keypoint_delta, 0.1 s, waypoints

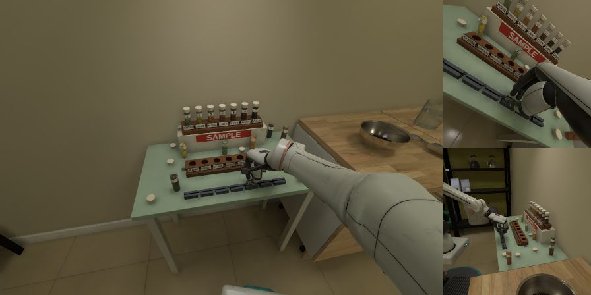R 131 555 491, -1 100 6, -18 -6 98, 9, tips 21 51 177, 34 82 178, 9 81 178, -14 57 94, -30 55 84. Base. Head 7 38. Camera 614, 0 62 78, 100 0 0

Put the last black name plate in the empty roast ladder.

R500509500498499510501500492t500507500i500493500m500493500r500500500l500500500 B500500500 E498501
